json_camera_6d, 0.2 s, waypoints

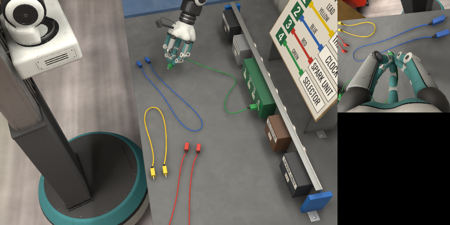R 16 -200 1317, -32 88 36, 57 -12 81, 6, tips 0 -10 143, 11 -3 146, 8 7 145, -9 9 145, -12 -4 146. Base. Camera 1016, -7 -60 -80
{"arm": {"position": [0.016, -0.200, 1.317], "rotation": [-0.755, -0.467, 0.461, 0.571, -0.119, 0.813], "gripper": 0.006, "thumb": [0.000, -0.010, 0.143], "index": [0.011, -0.003, 0.146], "middle": [0.008, 0.007, 0.145], "ring": [-0.009, 0.009, 0.145], "little": [-0.012, -0.004, 0.146]}, "base": [0.000, 0.000, 0.000]}

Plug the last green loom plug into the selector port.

{"arm": {"position": [0.020, -0.199, 1.305], "rotation": [-0.847, -0.361, 0.390, 0.461, -0.134, 0.877], "gripper": 0.000, "thumb": [0.000, -0.008, 0.142], "index": [-0.001, 0.000, 0.139], "middle": [0.000, 0.001, 0.139], "ring": [-0.002, 0.004, 0.140], "little": [0.000, 0.000, 0.139]}, "base": [0.000, 0.000, 0.000]}
